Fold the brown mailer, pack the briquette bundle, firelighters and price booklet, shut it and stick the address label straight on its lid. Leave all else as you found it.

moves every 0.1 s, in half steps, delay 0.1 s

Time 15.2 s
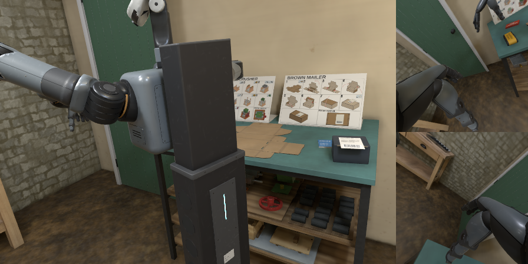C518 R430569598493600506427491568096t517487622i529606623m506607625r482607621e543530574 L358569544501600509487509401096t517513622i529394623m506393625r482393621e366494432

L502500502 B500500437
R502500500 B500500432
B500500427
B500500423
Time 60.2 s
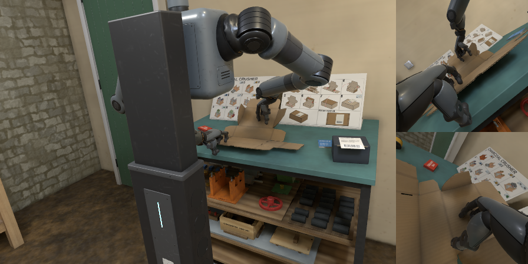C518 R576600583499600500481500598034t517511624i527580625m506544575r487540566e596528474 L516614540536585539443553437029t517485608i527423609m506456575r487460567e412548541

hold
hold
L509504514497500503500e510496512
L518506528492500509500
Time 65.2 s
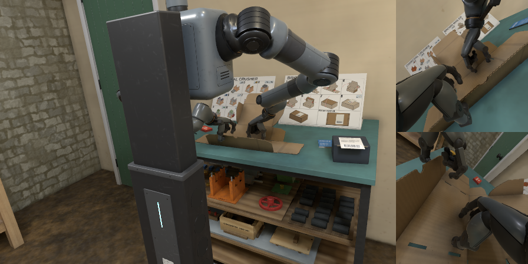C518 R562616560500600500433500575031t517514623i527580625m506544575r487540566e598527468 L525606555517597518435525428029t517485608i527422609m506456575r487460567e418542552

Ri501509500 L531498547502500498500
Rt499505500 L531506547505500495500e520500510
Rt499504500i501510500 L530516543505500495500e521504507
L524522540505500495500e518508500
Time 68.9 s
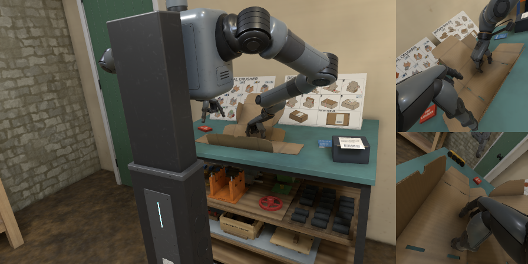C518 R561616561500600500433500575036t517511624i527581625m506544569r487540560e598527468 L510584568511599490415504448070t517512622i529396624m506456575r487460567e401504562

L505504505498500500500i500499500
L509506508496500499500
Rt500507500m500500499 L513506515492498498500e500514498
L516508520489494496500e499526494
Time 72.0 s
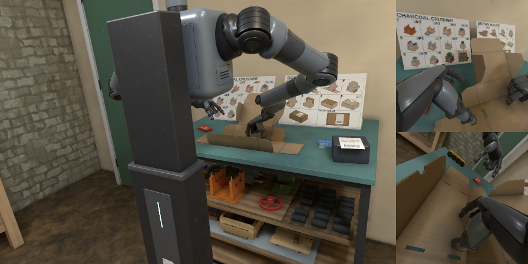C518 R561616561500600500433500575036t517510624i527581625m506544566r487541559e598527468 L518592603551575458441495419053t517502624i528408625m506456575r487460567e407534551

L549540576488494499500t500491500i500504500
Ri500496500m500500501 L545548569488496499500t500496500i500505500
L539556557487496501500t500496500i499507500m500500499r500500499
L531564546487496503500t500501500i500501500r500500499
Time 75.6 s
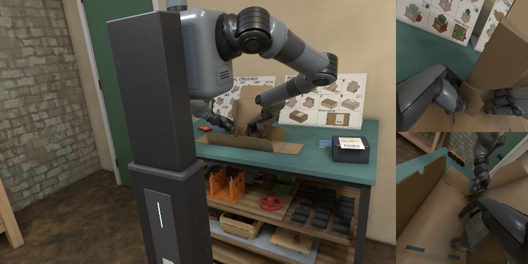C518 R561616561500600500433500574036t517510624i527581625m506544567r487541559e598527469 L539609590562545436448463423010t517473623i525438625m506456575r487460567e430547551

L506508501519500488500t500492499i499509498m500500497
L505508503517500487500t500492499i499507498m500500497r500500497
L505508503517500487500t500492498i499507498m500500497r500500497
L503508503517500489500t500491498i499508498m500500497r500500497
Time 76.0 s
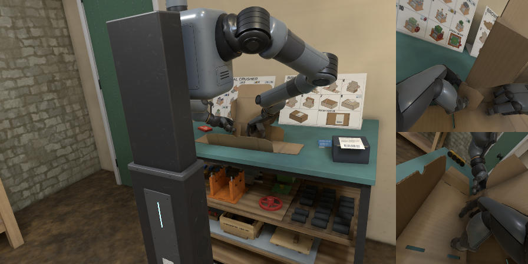C518 R561616561500600500433500574036t517510624i527581625m506544567r487541559e598527469 L540609590567547443445480419002t517468623i524443623m506456571r487460564e429550547

L503508503509500494500t500492498i499508498m500500497r500500497
Lt500492498i499509497m500500497r500500497
L503508503t500491497i499511495m500500497
Lt500490497m500500497r500499498
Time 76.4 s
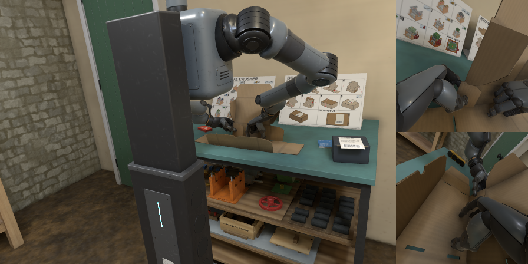C518 R561616561500600500433500574036t517510624i527581625m506544567r487541559e598527469 L540610590570548447444490418000t517464622i524445623m506456568r487460560e429552545

Li499511496m500500497
Lm500499498r500499499
Lt500493498i499508497
L503506505t500498500i500503499m500500501
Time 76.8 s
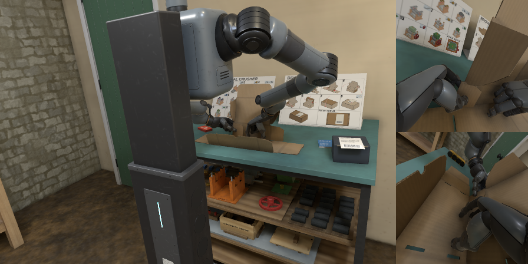C518 R561616561500600500433500574036t517510624i527581625m506544567r487541559e598527468 L540610590570548447444489418000t517464622i524445624m506455564r487459558e429552545

L503506507497500503500t500501500i500500499
L500506508t500501500i500499500r500501501
L494504511t500502500i500498500
L486502517t500502500i500498500
L483500521t500506500i501494500m500501502r500500501
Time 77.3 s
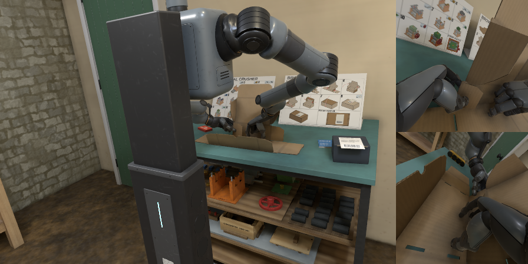C518 R561616561500600500433500574036t517511623i527581625m506544567r487541559e598527469 L539610590569548446444488418002t517467623i524442624m506456565r487459558e428552545

L481502522503502507500t500514500i501486500m500501505r500500504
L478502526506502511500t500522500i502478500m500501507r500501506
L477500530509502514500i502480500m500500506r500500506e481476522
L471496529513502517500t500510500i501489500m500499505r500500504
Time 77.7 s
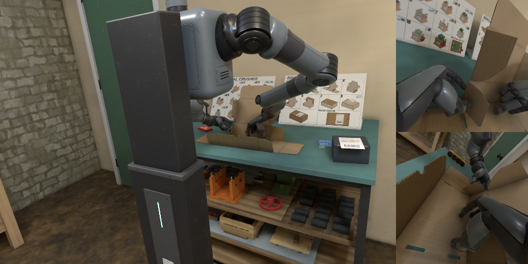C518 R561616561500600500433500574036t517510623i527581625m506544567r487541559e598527469 L534609594567552447444488418021t517480623i526428624m506457569r487460562e425550547

L452464506519500508500
L432432475523500497500t500500501i500500501r500500501
L426426443522502503500m500500501r500500501
L433438422518502510500e398470433
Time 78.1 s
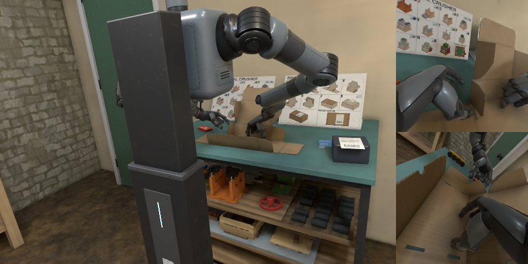C518 R561616561500600500433500574036t517510623i527581625m506544567r487541559e598527469 L523601595563563455444496417038t517490623i527417625m506456574r487460566e411543546

L436466409512500509500e412482414
L431496401507500504500
L428514399504500499500
L425522400505500497500
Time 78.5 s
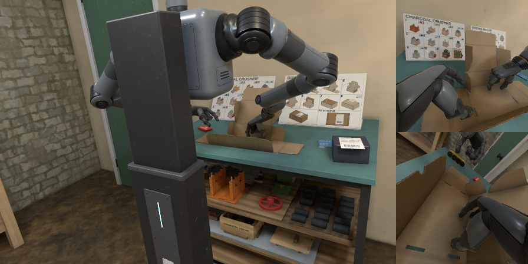C518 R561616561500600500433500574036t517511623i527581625m506544567r487541559e598527469 L507593575559571462444502417037t517490624i527417625m506456575r487460567e391537529

L427524403505500495500
L433528410503502495500
L464544447
L496564489500500500500
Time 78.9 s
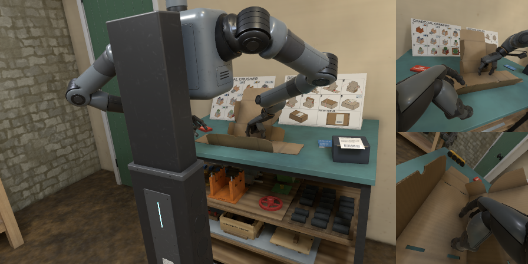C518 R561616561500600500433500574036t517511623i527581625m506544567r487541559e598527469 L491597553561571465444507417037t517490624i527417625m506456575r487460567e379528511

L518578520500500500500
Ri499495500 L523578527
L518548522
L508518510
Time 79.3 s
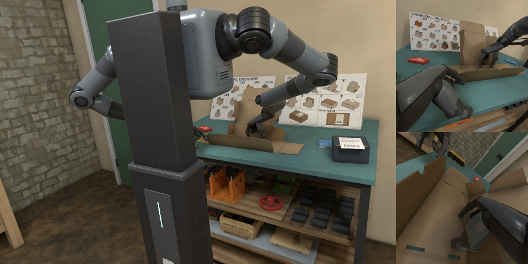C518 R561616561500600500433500575036t517511624i527581625m506544567r487541559e598527468 L492611554562570465444508418037t517490624i527417625m506456575r487460567e383534515

L503504505
hold
hold
hold
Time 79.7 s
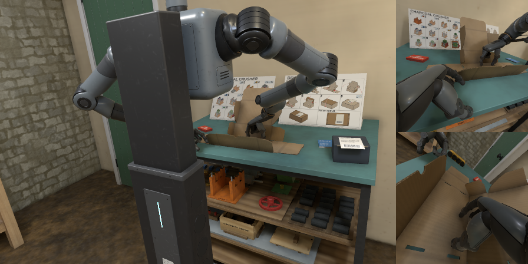C518 R561616561500600500433500575036t517510624i527581625m506544567r487541559e598527469 L492613554562571465444508417037t517490624i527417625m506456575r487460567e384535516

hold
L505500505
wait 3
L505502503t500497500i500504500
L509498504500500500500
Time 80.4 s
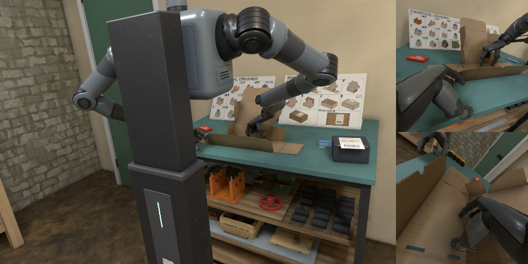C518 R561616561500600500433500574036t517510624i527581625m506544567r487541559e598527469 L492613555562571465444508417037t517490624i527417625m506456575r487460567e384535515

L524492520i500504500
L539486537t500497500i500505500
L552484544i500505500
L559484539t500497500i500506500
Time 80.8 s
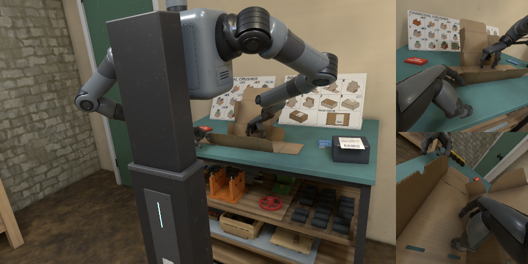C518 R561616561500600500433500575036t517510624i527581625m506544567r487541559e598527469 L496611558562571465444509418031t517487624i526423625m506456575r487460567e386537516

L564488526t500496500i500506500
L563492511t500496500i500506500
L556498496t500495500i500506500
L548502486t500495500i500504500
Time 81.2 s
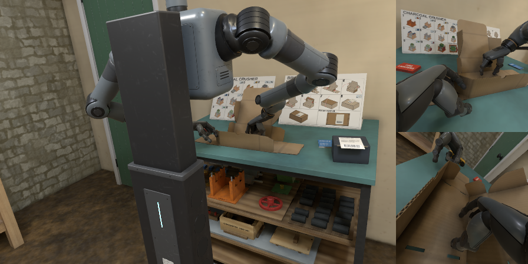C518 R561616561500600500433500575036t517510624i527581625m506544567r487541559e598527469 L508608563562570465444509417022t517483624i525433625m506456575r487460567e394546517

L539504482498500502500t500495500i500503501
L528506485t500494499i500504500
L518506492497500503500t500494500i500499500
L513506495495500503500t500494500
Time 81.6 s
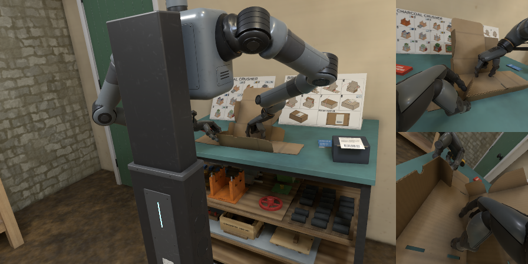C518 R561616561500600500433500574036t517510624i527581625m506544567r487541559e598527469 L516607559562571465444508417013t517477624i525438625m506456575r487460567e400552512

L511504498t500499500i500501500
L510504500496500501500t500496499i499510498m500500499r500500499
L508506502495500503500t501490497i498516495m500500497r500500497
L504506501t502486496i499516494
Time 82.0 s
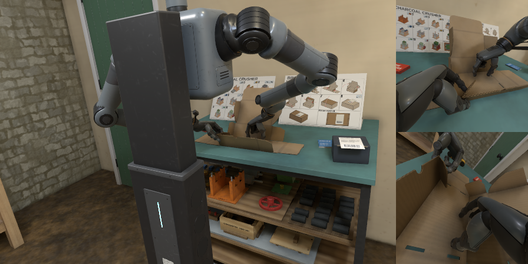C518 R561616561500600500433500575036t517510624i527581625m506544567r487541559e598527469 L517608558561570464444505417010t516474624i525439625m506456575r487460567e401553511

L502506502497500503500t502487496i499510496m500500497r500500497
L502506502497500503500i500504499m500500497r500500497
Lt500497500i500499501m500500497r500500497
Lt500500501i500498501m500500497r500500497
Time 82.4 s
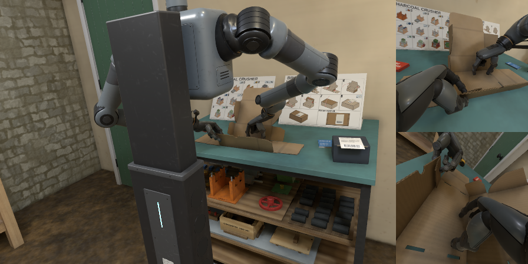C518 R561616561500600500433500575036t517510624i527581625m506544567r487541559e598527469 L517608557559571462444502417000t517467622i524449622m506456571r487460563e401553510

Lt500498500i500501500m500500497r500500497
Lt501496499i500503499m500500497
Lt500497499i500502500m500500497r500499498
Lt500497499m500500497
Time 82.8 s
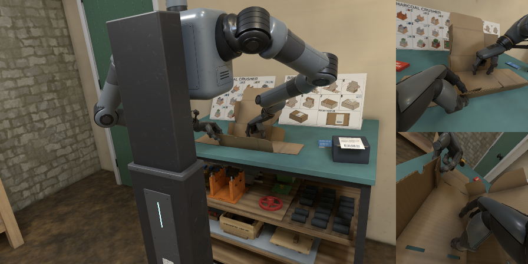C518 R561616561500600500433500575036t517510624i527581625m506544567r487541559e598527469 L517608557559571462444502417000t517467622i524448623m506456567r487460559e401553510

Lm500500499
L502506502505502497500t500499500i500501500m500500501
L500508502510502492500t500501500i500500499r500501501
L495508505i500498500
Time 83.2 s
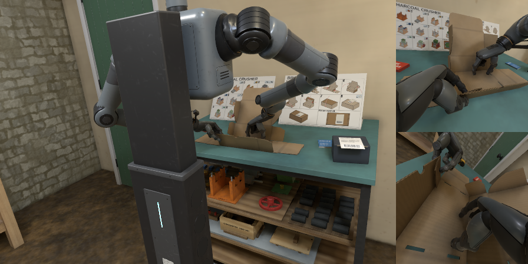C518 R561616561500600500433500575036t517510624i527581625m506544567r487541559e598527469 L517608557560571463444504417000t517467622i524448623m506456565r487459558e401553510

L494504511t500502500i500497500
L490502516t500502500i500497500
L486500519t501506500i501492500m500500502r500500501
L479500522t500513500i501483500m500500505r500500504
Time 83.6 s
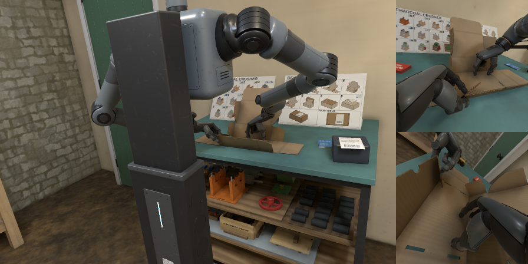C518 R561616561500600500433500574036t517510623i527581625m506544567r487541559e598527469 L514609558562570465444508418004t517470623i524444624m506456566r487460559e399551511

L475502521t500518500i502475500m500500506r500500505
L471504522t500513501i502482501m500500506r500500505
L469500528500502502500t500506501i501491501r500500504
L477476552498512510500i500499501
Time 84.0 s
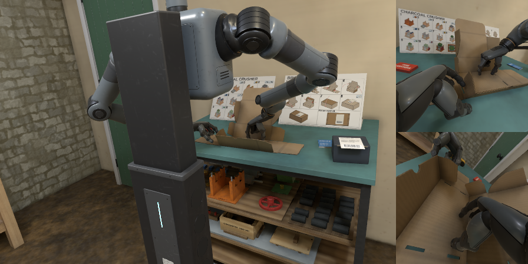C518 R561616561500600500433500574036t517510623i527581625m506544567r487541559e598527469 L508608561562570465444508418031t517486623i526421624m506456572r487460564e394546516

L486452575498524520500m500500501
L491450572510536522500m500500501r500500501e503382648
L488460555521544519500e512388615
R508542491 L485466542527548516500
